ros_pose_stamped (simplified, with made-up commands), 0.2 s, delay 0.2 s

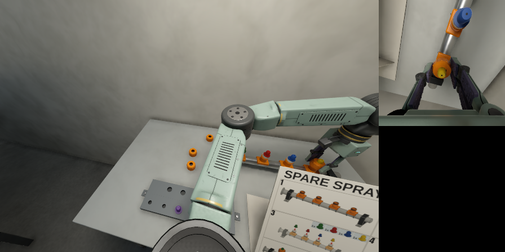R 592 -443 105, 0 0 -100, 97 26 0, 38. Base. Camera 240 13 533, 75 11 -65, 15 -99 0
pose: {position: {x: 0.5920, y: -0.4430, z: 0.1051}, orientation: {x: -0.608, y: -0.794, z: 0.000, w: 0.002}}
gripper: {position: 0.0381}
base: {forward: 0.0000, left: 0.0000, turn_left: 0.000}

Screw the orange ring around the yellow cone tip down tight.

pose: {position: {x: 0.5930, y: -0.4428, z: 0.1051}, orientation: {x: -0.608, y: -0.794, z: -0.003, w: -0.002}}
gripper: {position: 0.0563}
base: {forward: -0.0002, left: -0.0001, turn_left: 0.000}
